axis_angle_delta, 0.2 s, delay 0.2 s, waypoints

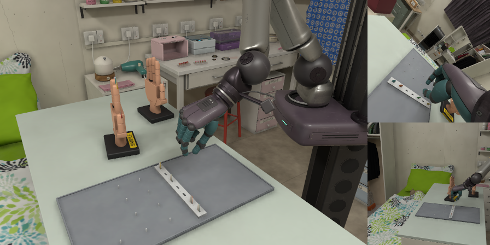R 467 322 141, 25 -7 -97, 85 49 18, 4, tips 15 33 124, 16 61 125, 7 43 74, -10 40 66, -22 39 59. Base. Camera 503 921 528, -3 -89 -46, -100 3 0

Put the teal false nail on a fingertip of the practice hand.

position: -1.7 6.8 -8.1; rotation: 0.68 0.61 0.41 2.9; gripper: 0.4; thumb: 0.0 0.0 0.0; index: 0.0 0.0 0.1; middle: 0.0 0.0 -0.1; ring: 0.0 0.0 0.0; little: 0.0 0.0 0.0
base: -0.1 -0.1 0.0
